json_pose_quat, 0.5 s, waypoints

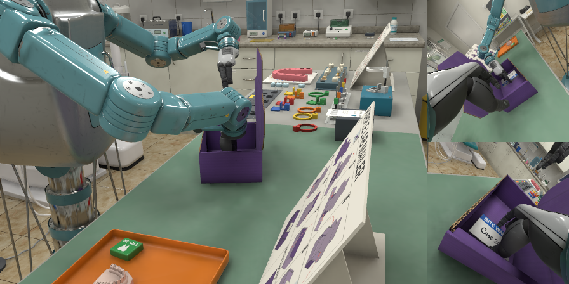R 464 -35 857, 0 1 -100, 5 100 1, 38, tips 15 10 124, 15 81 126, 6 45 63. L 459 185 1011, 0 -21 -98, -2 98 -21, 20, tips 15 -22 125, 15 -72 125, 7 -44 74. Base. Camera 468 -1057 1300, -4 94 -34, 100 3 -5
{"right": {"position": [0.464, -0.035, 0.857], "rotation": [0.002, -0.024, -1.000, -0.003], "gripper": 0.038, "thumb": [0.015, 0.010, 0.124], "index": [0.015, 0.081, 0.126], "middle": [0.006, 0.045, 0.063]}, "left": {"position": [0.459, 0.185, 1.011], "rotation": [0.000, 0.010, -0.995, 0.104], "gripper": 0.020, "thumb": [0.015, -0.022, 0.125], "index": [0.015, -0.072, 0.125], "middle": [0.007, -0.044, 0.074]}, "base": [0.000, 0.000, 0.000]}

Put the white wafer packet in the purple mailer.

{"right": {"position": [0.464, -0.035, 0.858], "rotation": [0.003, -0.024, -1.000, -0.001], "gripper": 0.055, "thumb": [0.015, 0.001, 0.124], "index": [0.015, 0.096, 0.125], "middle": [0.006, 0.043, 0.073]}, "left": {"position": [0.460, 0.185, 1.011]}}
